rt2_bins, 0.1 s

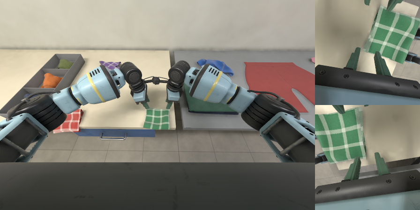R 537 -57 852, -2 14 -99, 100 0 -2, 36. L 535 56 855, 1 -24 -97, -100 -1 -1, 36. Base. Head 0 54. Camera 163 0 1351, 59 0 -81, 0 -100 0

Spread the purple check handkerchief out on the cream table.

0 127 125 136 129 123 128 171 127 131 136 129 123 128 171 128 128 128 128 128
